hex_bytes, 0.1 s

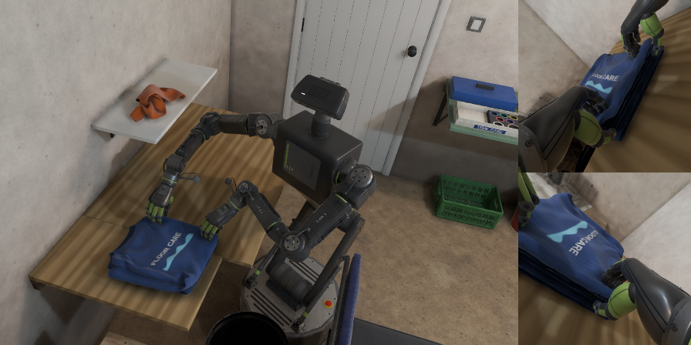R -296 1263 1172, -13 98 -17, -33 -21 -92, 41, tips 15 19 124, 21 74 125, 4 75 126, -12 75 121, -28 77 110. L -96 1262 1107, -20 97 -13, 81 23 55, 41, tips 15 -19 124, 21 -75 125, 4 -75 125, -13 -75 122, -27 -77 109. Base. Camera 1327, 5 65 76, 100 -7 0

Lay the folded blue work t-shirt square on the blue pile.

8037FC80E800800800926800800800800800800800800800800800800800800800800800800800800800931800800800800800800800800800800800800800800800800800800
